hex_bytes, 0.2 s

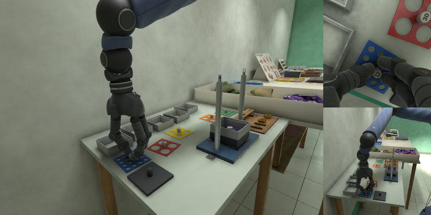R -105 258 428, 3 100 -2, 93 -4 -38, 5, tips 0 -15 177, 15 10 178, -15 16 179. Camera 286, -2 29 96, 100 6 0

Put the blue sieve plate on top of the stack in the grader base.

81E82671F800800800FFF800800800800800800800800800
